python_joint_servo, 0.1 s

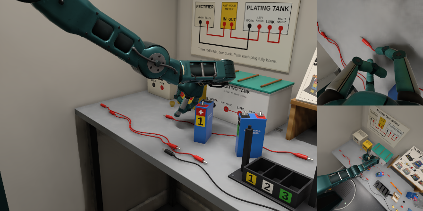R joints 19 48 36 64 -111 74, 567 -6 50, -5 47 -88, 10 -88 -47, 35, tips 0 29 106, 21 12 152, -20 12 153. Torso joints 627. Base. Camera -183 -644 437, 67 66 -35, 70 -71 0
arm.servo_j([0.335, 0.841, 0.634, 1.115, -1.940, 1.292])
arm.gripper.move(0.035)
arm.move_thumb(0.000, 0.029, 0.106)
arm.move_index(0.021, 0.012, 0.152)
arm.move_middle(-0.020, 0.012, 0.153)
torso.move(0.627)
base.move(0.000, 0.000, 0.000)

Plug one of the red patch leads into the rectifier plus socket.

arm.servo_j([0.318, 0.851, 0.586, 1.104, -1.920, 1.268])
arm.move_thumb(0.000, 0.029, 0.107)
arm.move_middle(-0.020, 0.011, 0.153)
